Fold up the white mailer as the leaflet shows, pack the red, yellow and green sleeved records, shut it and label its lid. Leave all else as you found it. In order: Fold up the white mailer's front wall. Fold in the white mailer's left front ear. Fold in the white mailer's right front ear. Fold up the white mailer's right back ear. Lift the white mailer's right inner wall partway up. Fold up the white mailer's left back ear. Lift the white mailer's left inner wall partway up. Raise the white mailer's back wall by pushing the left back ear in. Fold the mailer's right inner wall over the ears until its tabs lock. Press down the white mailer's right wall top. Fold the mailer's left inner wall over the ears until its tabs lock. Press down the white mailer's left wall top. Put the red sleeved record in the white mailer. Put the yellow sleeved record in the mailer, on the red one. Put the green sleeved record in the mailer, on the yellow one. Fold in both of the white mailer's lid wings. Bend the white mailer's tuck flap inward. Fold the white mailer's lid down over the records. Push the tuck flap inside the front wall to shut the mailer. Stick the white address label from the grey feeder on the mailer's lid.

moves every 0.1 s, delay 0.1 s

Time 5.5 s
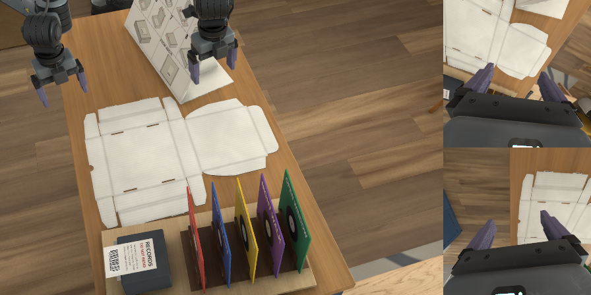C553 R400751475500600500585500552094e343698534 L496737484500600500585500552094e481700572

B533462543
B527468535
B520476526
B512485517
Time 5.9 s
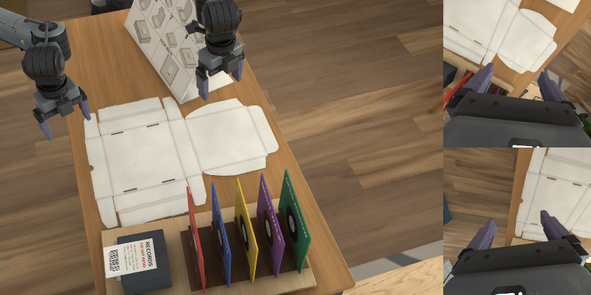C553 R407751451500600500578500563094e342698502 L501737473500600500578500563094e474700558

B505494507
hold
hold
hold
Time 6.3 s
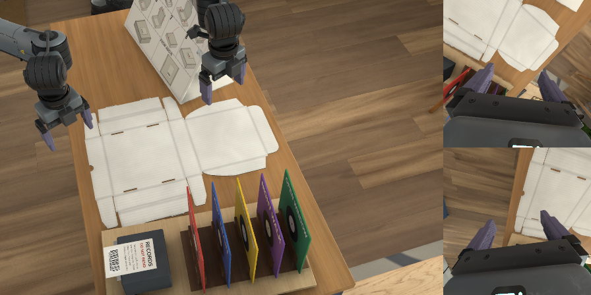C553 R408751446500600500576500565094e343698495 L502737471500600500576500565094e473700555

hold
hold
hold
Re502501511
